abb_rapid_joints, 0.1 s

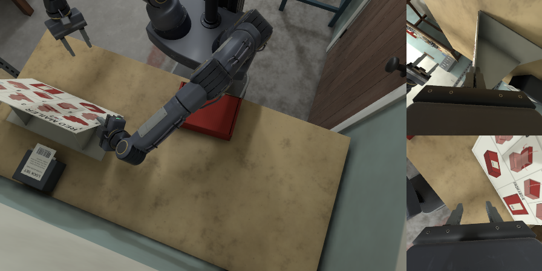R joints 19 -2 1 110 -1 57 -85, 386 -314 180, 24 24 -94, 89 -43 12, 54. L joints -13 67 5 49 38 73 113, 579 -135 127, -24 -83 -50, 87 5 -50, 3. Torso joints 443. Base. Camera 689 309 1049, -23 -11 -97, -44 90 1
T_ROB_R: MoveAbsJ [18.9,-2.2,0.8,110.0,-0.9,57.0,-85.5], vmax, fine, tool0;
T_ROB_R: g_MoveTo 53.9;
T_ROB_L: MoveAbsJ [-13.3,67.5,5.1,48.9,38.0,72.8,112.8], vmax, fine, tool0;
T_ROB_L: g_MoveTo 2.9;
Set_torso [442.6];
Set_base [0.0,0.0,0.0];

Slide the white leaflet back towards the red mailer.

T_ROB_L: MoveAbsJ [-13.0,67.0,5.0,49.7,37.7,72.6,112.2], vmax, fine, tool0;
